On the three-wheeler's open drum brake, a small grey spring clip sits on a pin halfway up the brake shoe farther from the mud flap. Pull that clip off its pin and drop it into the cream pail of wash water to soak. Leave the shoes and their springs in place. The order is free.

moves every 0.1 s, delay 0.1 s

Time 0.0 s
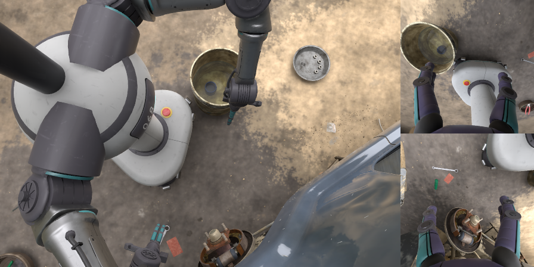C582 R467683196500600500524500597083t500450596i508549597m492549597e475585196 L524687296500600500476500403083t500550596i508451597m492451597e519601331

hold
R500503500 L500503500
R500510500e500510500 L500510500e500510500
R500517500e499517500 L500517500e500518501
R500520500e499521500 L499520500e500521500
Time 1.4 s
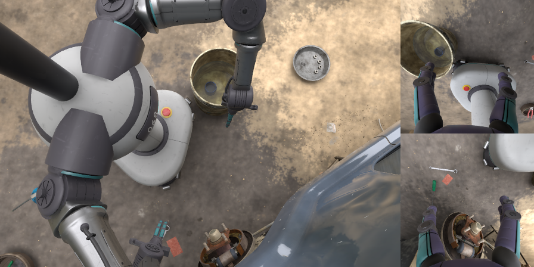C582 R467694196500600500524500597083t500450596i508549597m492549597e475596196 L524698296500600500476500403083t500550596i508451597m492451597e519612331

R525508509498512494500t500509500i500491500m500491500 L513500497
R529509510498515493500t500511500i500490500m500490500 L519500496
R530510510498516492500t500510500i500489500m500489500 L523500495
R529510510498516490500t500508500i500489500m500489500 L526500494
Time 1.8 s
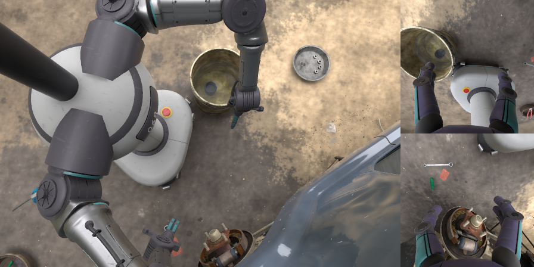C582 R475697199507600497538500593072t500458596i508541597m492541597e480599200 L528698294500600500476500403083t500550596i508451597m492451597e519613330

R527509510499515490500t500505500i500489500m500489500 L529500493
R525509509499515490500t500505500i500489500m500489500 L530500493
R523509508499515489500t500505500i500489500m500489500 L529500493
R521508508500515489500t500507500i500495500m500495500 L528499493
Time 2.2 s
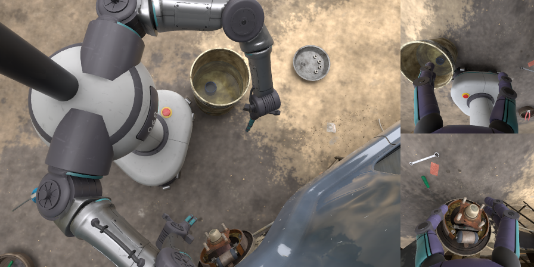C582 R489702204521597491561494579048t500467597i508527597m492527597e485605204 L542698291500600500476500403083t500550596i508451597m492451597e519619327

R520508507500514488500t500508500i500495500m500495500 L525499494
R519508506500514488500t500508500i500496500m500496500e501515498 L521500495
R517507506501514489500t500504499 L515500496
R516507506501514488500t500505499 L510500498
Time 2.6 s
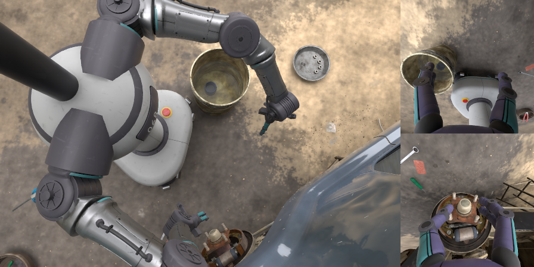C582 R499705206535592484575483564033t500476597i508520597m492520597e487611205 L553698288500600500476500403083t500550596i508451597m492451597e518626321

R515507505501514488500t500505499i500496499m500496499
R514507504501514488500t500511497i500492497m500492497
R514507504501513488500t500501501i500500499m500500499 L500499500
R513506504501513488500t500499501i500503501m500503501
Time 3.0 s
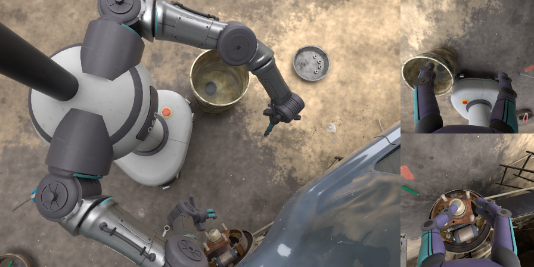C582 R506709209547585477583468546021t500483595i508515596m492515596e487618205 L555698288500600500476500403083t500550596i508451597m492451597e518628318

R512506503502513488500i500504501m500504501
R511506503502514487500
R510506502502514487500
R510506502502513488500
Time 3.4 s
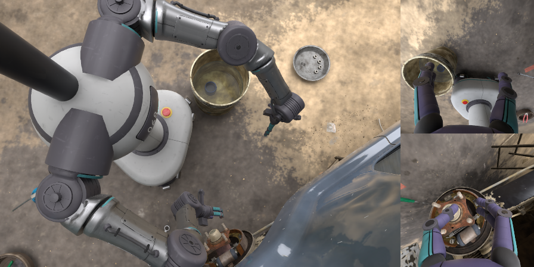C582 R512711210556576468583451528024t500482596i508517597m492517597e487626206 L555698288500600500476500403083t500550596i508451597m492451597e518628318

R510506502502513488500 L500500500
R509506501502513488500
R508506500502513488500
R508505500503513487500
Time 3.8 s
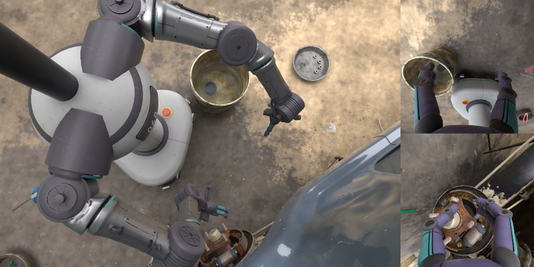C582 R516714210562566458576436510024t500482596i508517596m492517596e486634208 L555698288500600500476500403083t500550596i508451597m492451597e518628318

R507505500503513487500
R507505500503513487500
R507505499503513488500
R506505498503513488500
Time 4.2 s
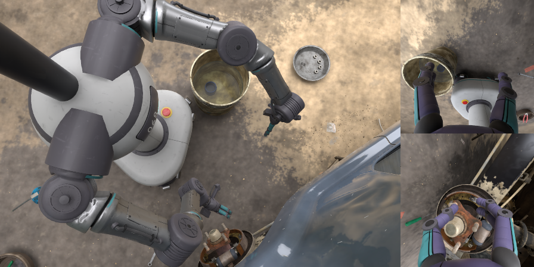C582 R519716210564556448562422492024t500482596i508517596m492517596e485641211 L555698288500600500476500403083t500550596i508451597m492451597e518628318

R505505499503513487500
R505504499503513487500
R505504498503513488500
R505504497503512488500
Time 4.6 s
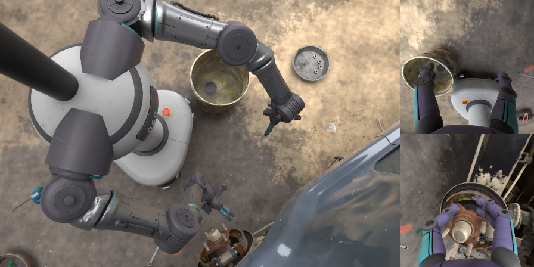C582 R522718209562546437543412478024t500482596i508517596m492517596e483648216 L555698288500600500476500403083t500550596i508451597m492451597e518628318

R503503497503509490500
R502502499502506493500
R501501499501504496500
R501501499501502498500
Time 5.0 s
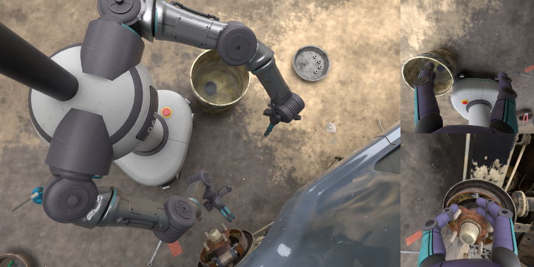C582 R523720208559540430526408469024t500482596i508517596m492517596e481653220 L555698288500600500476500403083t500550596i508451597m492451597e518628318

hold
hold
hold
R502500493503503497500t500504500i500497500m500497500
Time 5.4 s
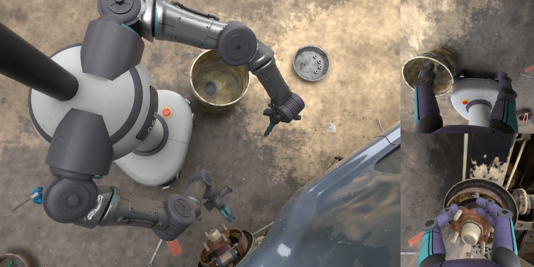C582 R524720208558540429523408468024t500482596i508517596m492517596e481653220 L555698288500600500476500403083t500550596i508451597m492451597e518628318

R505502486506506494500t500505500i500496500m500496500
R506503480507506493500t500505500i500496500m500496500
R507504476507506493500t500504500i500496500m500496500
R508504477506506494500t500504499i500498500m500498500
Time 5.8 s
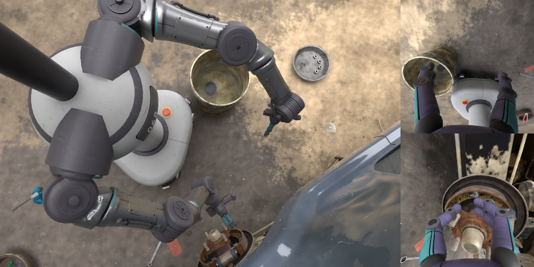C582 R525721202557541428515409460017t500486596i508514596m492514596e480654219 L555698288500600500476500403083t500550596i508451597m492451597e518628318

R508503479504504495500t500515493i500489496m500489496
R507503483502502497500t500501500i500498500m500498500
R506503488t500506498i500495499m500495499
R504501493t500493503i500503502m500503502
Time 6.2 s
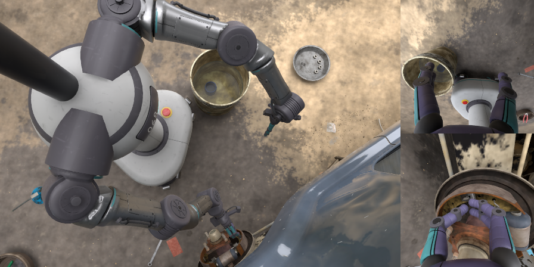C582 R529723192555541427505411454002t500494594i508508595m492508595e478657220 L555698288500600500476500403083t500550596i508451597m492451597e518628318

R503500495t500495502
R502500496
R501500497
R501501499
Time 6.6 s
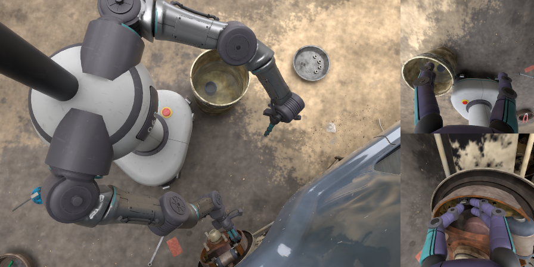C582 R530723190555541427505411454008t500490596i508509596m492510597e477658221 L555698288500600500476500403083t500550596i508451597m492451597e518628318

R501502500
R501502500i500503501
Ri500502502
R501501499
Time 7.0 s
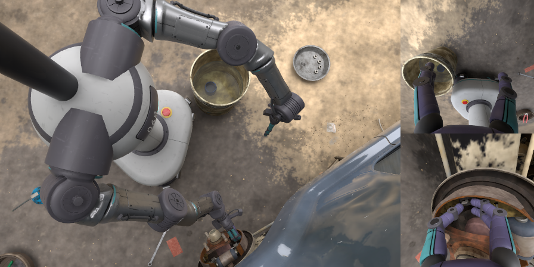C582 R530724190555541427505411454010t500489596i508510596m492510597e476660223 L555698288500600500476500403083t500550596i508451597m492451597e518628318

hold
hold
hold
R501499499i500500502
R500497499501500501500t500502500m500498500
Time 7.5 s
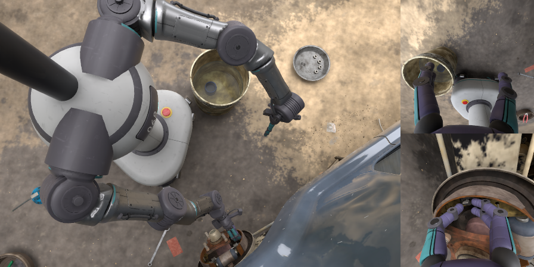C582 R530724190555541427505411454010t500489596i508511596m492510597e476660224 L555698288500600500476500403083t500550596i508451597m492451597e518628318

R499496500504502502500t500505500i500497501m500495500
R499495501507504503500t500505500i500495500
R499495501508503503500t500505500i500494500m500495500
R499495500508502502500t500505500i500494500m500495500
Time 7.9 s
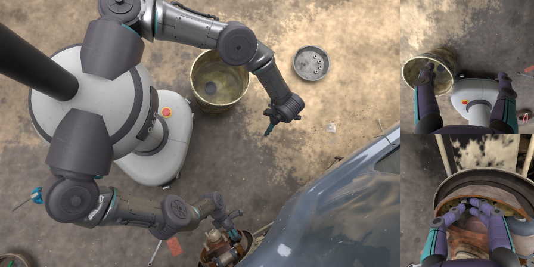C582 R530723191552546428506414449004t500493596i508508597m492507597e479655219 L555698288500600500476500403083t500550596i508451597m492451597e518628318

R500497500505501501500t500501499i500498499m500499499
Rt500510495i500492496m500492496
Rt500521486i500483490m500483490
Rt500527475i500476483m500476483
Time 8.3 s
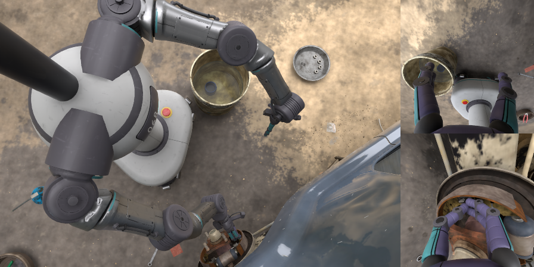C582 R530722191550552431506418443000t500496596i508504597m492504596e480652215 L555698288500600500476500403083t500550596i508451597m492451597e518628318

Rt500521483i500482488m500482488
Rt500506496i500494497m500494497
Rt500492508i500506505m500506505
R499500500497497501500t500485512i500511508m500511508
